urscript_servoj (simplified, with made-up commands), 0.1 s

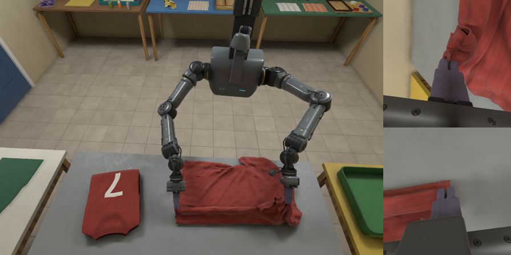R joints 67 30 -63 56 -29 -24 75, 834 -256 856, 82 12 -55, 14 -99 0, 2. L joints 106 37 -118 79 -39 -21 -136, 766 281 925, 78 6 -63, -62 -5 -78, 3. Torso joints 272. Base. Camera 1213 -123 1937, -64 -9 -76, -13 99 0
right: servoj([1.1763, 0.5307, -1.0913, 0.9802, -0.5106, -0.4156, 1.3141])
right: rq_move(250)
left: servoj([1.8517, 0.6488, -2.0544, 1.3860, -0.6774, -0.3740, -2.3815])
left: rq_move(248)
set_torso([0.272])
set_base([0.000, 0.000, 0.0000])

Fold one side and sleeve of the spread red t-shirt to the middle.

right: servoj([1.1657, 0.5438, -1.0845, 1.0099, -0.5459, -0.4372, 1.3320])
left: servoj([1.8414, 0.6824, -2.0602, 1.4600, -0.6749, -0.4149, -2.3609])
left: rq_move(251)
set_base([0.000, 0.000, 0.0006])
